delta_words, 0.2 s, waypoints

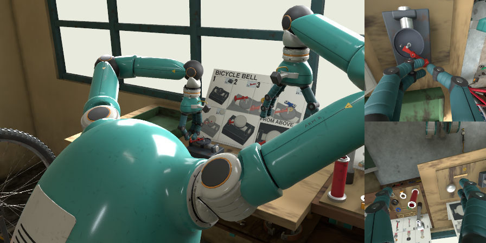R 262 321 851, 0 100 0, -68 0 74, 126, tips 0 -75 146, 12 74 147, -12 74 147. L 10 508 1197, -8 100 -6, -70 -9 -70, 2, tips 0 12 146, 12 -10 146, -12 -6 145. Base. Camera 603, -1 35 94, 100 3 0

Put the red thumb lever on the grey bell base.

R right 0 L open 9t500504500i500495500m500493501 B500500500
